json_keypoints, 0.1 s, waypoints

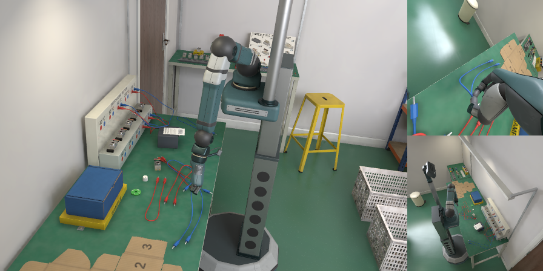R 186 449 878, 24 -29 -93, -18 93 -33, 0, tips 17 39 107, 19 52 109, 7 45 63. Base. Camera -49 1718 1824, 15 -87 -47, -97 -21 8
{"arm": {"points": [156.4, 483.3, 989.3, 187.5, 439.7, 881.4, 184.0, 458.3, 874.7], "thumb": [17.4, 39.2, 107.1], "index": [18.9, 52.1, 108.6], "middle": [6.7, 45.2, 62.5]}, "base": [0.0, 0.0, 0.000]}

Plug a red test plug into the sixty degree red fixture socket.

{"arm": {"points": [161.2, 462.0, 970.0, 192.0, 420.2, 861.3, 187.7, 438.7, 854.8], "thumb": [18.9, 50.9, 100.5], "index": [21.5, 40.6, 101.1], "middle": [6.7, 44.4, 63.2]}, "base": [0.0, 0.0, 0.001]}
